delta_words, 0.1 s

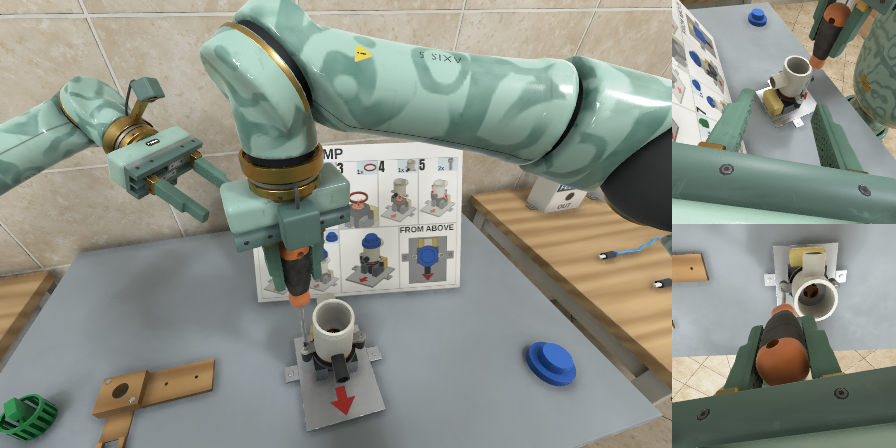R -46 252 224, 0 100 0, 91 0 41, 33. L -169 225 335, 82 46 -34, -39 0 -92, 54. Base. Head 8 39. Camera 487, 0 63 78, 100 0 0

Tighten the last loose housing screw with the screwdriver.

R left 1 up 1 near 1 ccw 27 tipleft 1 close 10 L right 0 B500500500
